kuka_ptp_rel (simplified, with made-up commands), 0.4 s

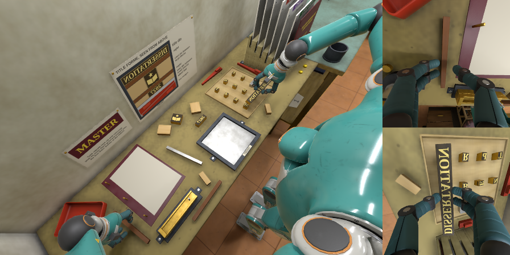R joints 55 90 -52 135 72 -67 66, 388 -288 88, 29 7 -95, 96 -5 29, 19, tips 0 -18 144, 12 18 146, -12 18 146. L joints 59 89 -61 81 -77 73 -78, 449 514 60, 1 -11 -99, 14 -98 11, 24, tips 0 21 146, 12 -20 146, -12 -20 146. Torso joints 470. Base. Camera 214 351 740, 39 -35 -85, -76 -64 -8

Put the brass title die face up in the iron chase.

R: PTP_REL {A1 9.40, A2 -20.62, A3 -3.76, A4 -2.26, A5 -9.55, A6 -13.21, A7 11.81}
R: GRIP(4.2)
L: PTP_REL {A1 0.18, A2 0.46, A3 0.22, A4 0.42, A5 0.13, A6 0.02, A7 0.12}
L: GRIP(25.1)
SET_torso({t1 -1.5})
